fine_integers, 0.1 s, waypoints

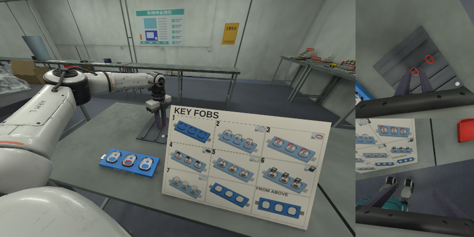R 300 -200 1072, 0 0 -100, 0 -100 0, 128. L 550 408 848, 0 0 -100, 98 -19 0, 27. Base. Camera 145 47 1263, 70 44 -57, 53 -85 0
30031,-20011,107223,-31408,3,1,12800,54951,40783,84756,-24256,-19948,10,2672,0,0,0

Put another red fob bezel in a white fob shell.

30001,-19978,107214,-31408,2,1,12800,54861,40733,85878,-24325,-19888,-19,2378,-1,1,-2
